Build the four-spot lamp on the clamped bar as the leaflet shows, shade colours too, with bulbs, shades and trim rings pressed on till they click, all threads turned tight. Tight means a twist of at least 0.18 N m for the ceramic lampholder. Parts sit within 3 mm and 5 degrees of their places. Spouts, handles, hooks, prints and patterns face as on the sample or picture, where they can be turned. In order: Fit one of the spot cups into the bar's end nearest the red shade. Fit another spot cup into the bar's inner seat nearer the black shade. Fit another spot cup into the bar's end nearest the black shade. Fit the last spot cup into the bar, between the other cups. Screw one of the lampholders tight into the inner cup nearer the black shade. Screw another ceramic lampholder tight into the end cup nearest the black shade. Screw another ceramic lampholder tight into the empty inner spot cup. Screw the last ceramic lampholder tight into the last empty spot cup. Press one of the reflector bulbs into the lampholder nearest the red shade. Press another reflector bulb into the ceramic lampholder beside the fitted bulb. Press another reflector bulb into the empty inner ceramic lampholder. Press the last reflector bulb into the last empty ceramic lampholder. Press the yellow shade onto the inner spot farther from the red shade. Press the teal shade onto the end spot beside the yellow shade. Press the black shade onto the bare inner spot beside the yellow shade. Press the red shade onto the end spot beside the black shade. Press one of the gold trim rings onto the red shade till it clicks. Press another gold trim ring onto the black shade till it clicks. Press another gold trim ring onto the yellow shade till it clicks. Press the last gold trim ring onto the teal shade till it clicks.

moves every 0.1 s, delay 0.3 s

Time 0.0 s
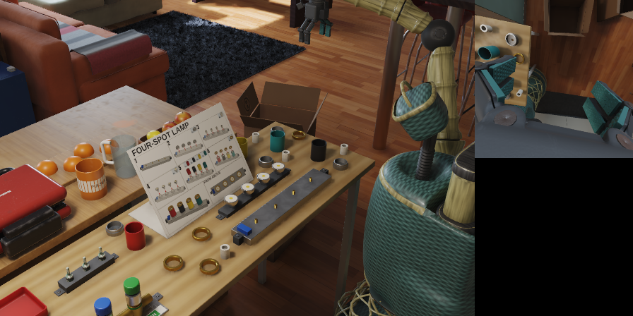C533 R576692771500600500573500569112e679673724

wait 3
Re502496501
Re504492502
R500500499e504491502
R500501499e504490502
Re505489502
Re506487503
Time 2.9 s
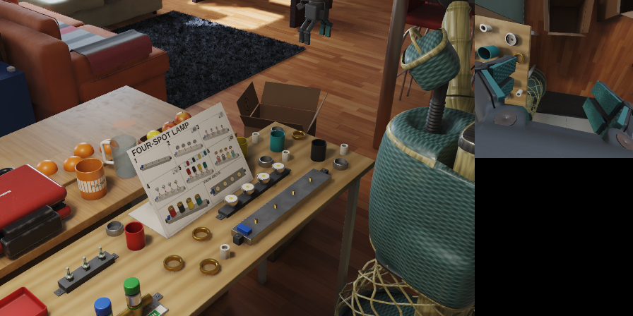C533 R575693771500600500573500569112e689634732

Re501493502
hold
hold
hold
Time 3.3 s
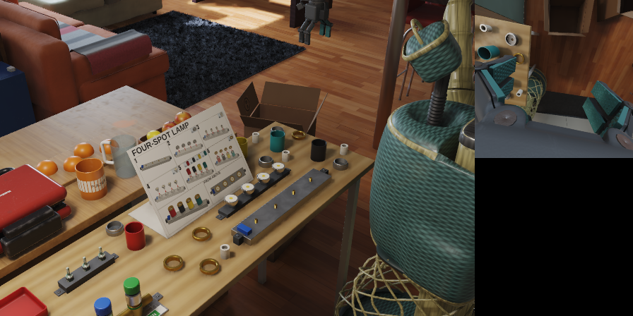C533 R576693771500600500573500569112e690629734

hold
hold
B500500501
B500500505
B500500510
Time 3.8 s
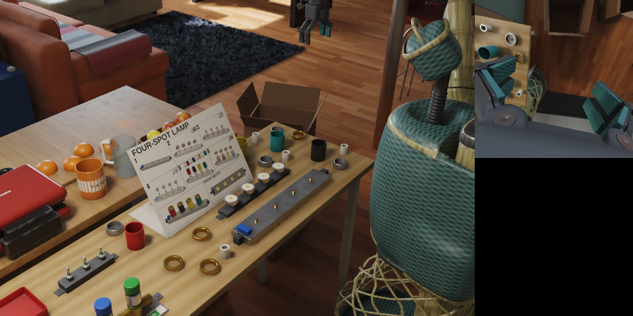C533 R576693771500600500573500569112e690629734

B500500517
R499499499 B500500523
R498499499 B500500528
B500500533
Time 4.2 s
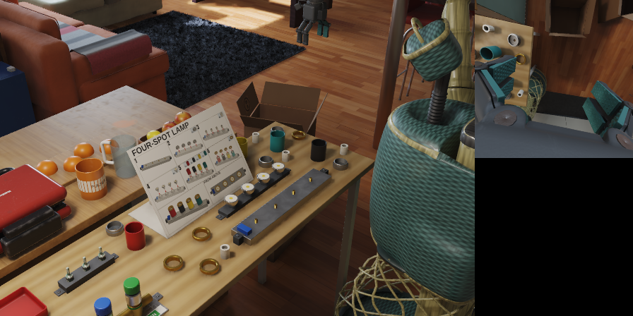C533 R571693769499600500571500571112e686629735

B500500539
B500500545
R499500499 B500500550
B500500554
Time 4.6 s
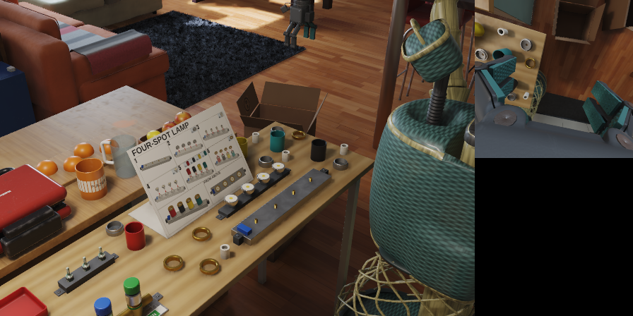C533 R555693759499600500563500577112e673629736

B500500558
B500500563
B500500567
R499499499 B500500570
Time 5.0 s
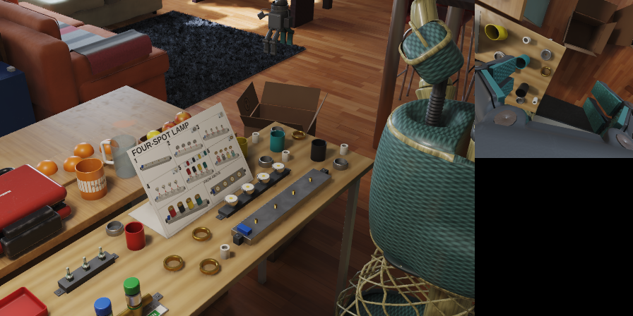C533 R532693741500600500550500587112e652629737

B500500573
B500500576
R500500498 B500500579
B500500581
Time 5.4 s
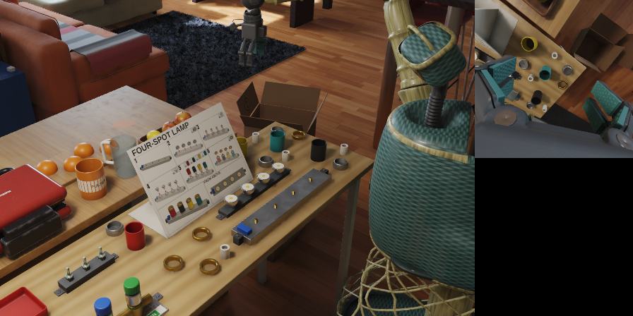C533 R507692711500600500531500595112e625629733

B500500583
B500500584
B500500585
B500500586
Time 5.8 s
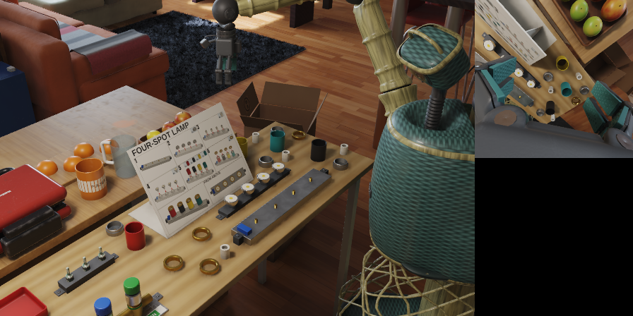C533 R487693670500600500507500600112e596629721

B500500585
B500500585
B500500585
B500500584
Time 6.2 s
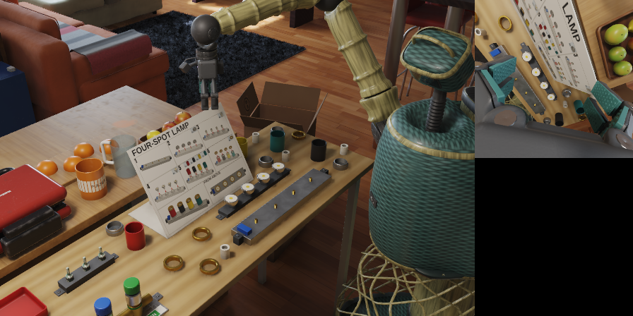C533 R477693624500600500481500598112e569629701

B500500582
B500500580
B500500577
B500500575
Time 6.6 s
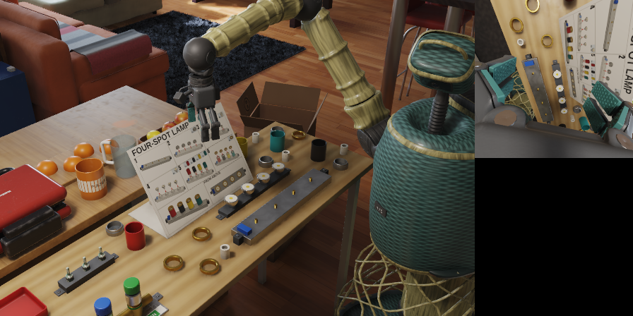C533 R479693578500600500457500590112e549629675

B500500572
B500500569
B500500564
R500499501 B500500560
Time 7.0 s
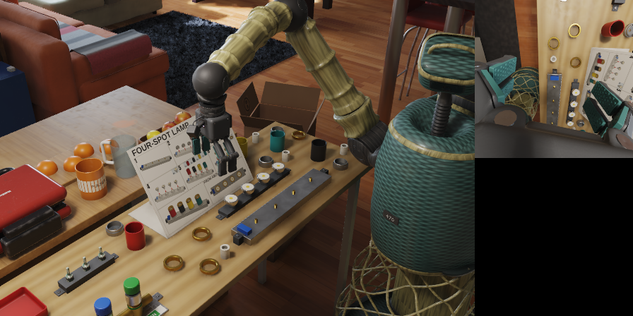C533 R490693537500600500437500578112e537629648

B500500556
B500500552
B500500546
R500500501 B500500541
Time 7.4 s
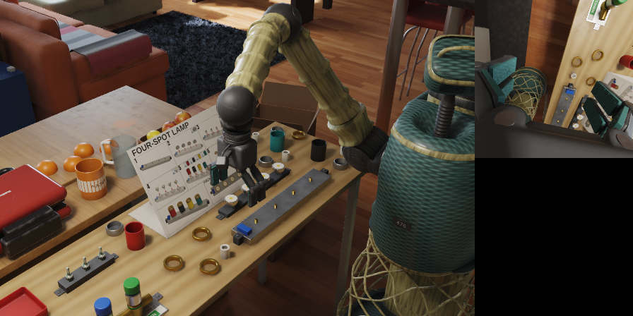C533 R506692508500600500424500565112e532629625

B500500536
B500500531
B500500525
B500500519
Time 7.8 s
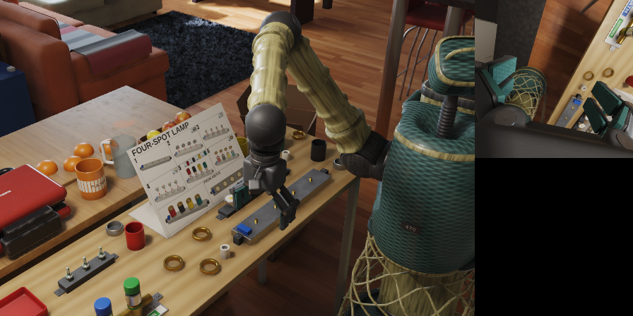C533 R520693489500600500416500555112e530629609

R500500501 B500500513
R499500502 B500500507
hold
R500499500
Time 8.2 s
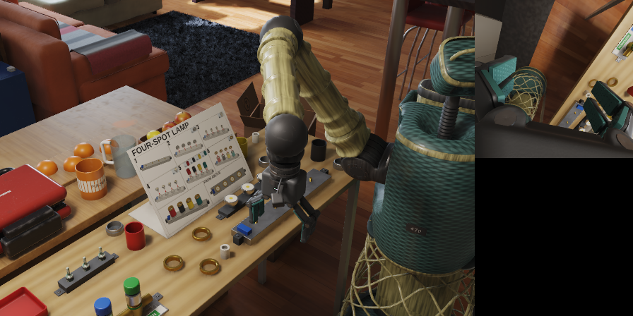C533 R528693481500600500413500549112e531629601

hold
hold
hold
hold
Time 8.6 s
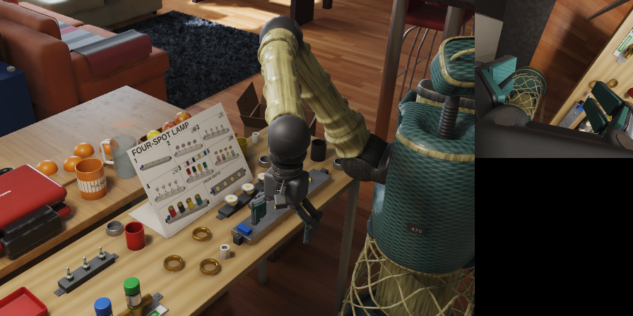C533 R528693481500600500413500549112e531629601

B502500500
B507500501
B515500502
B523500504
B531500505
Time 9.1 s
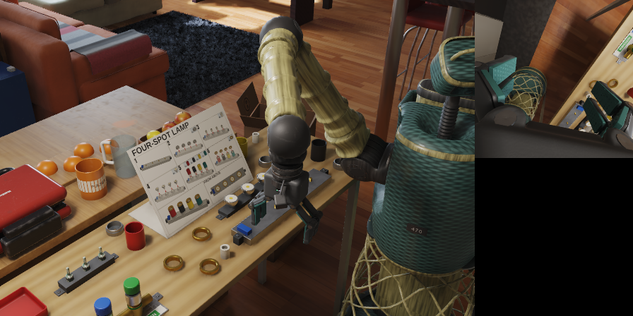C533 R528692480500600499413500549112e530629600

B539500506
B547500507
B553500508
B558501509
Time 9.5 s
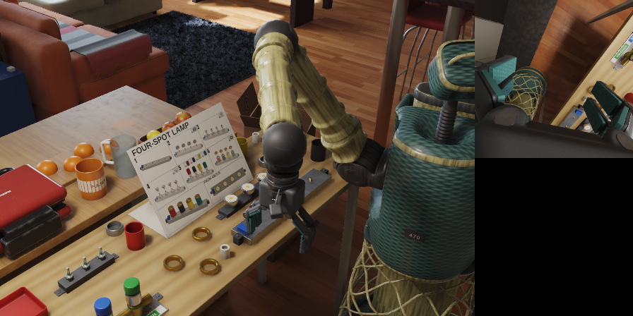C533 R524692469500600499412500548112e524629587

B563501510
B566501508
B569500509
B570501509
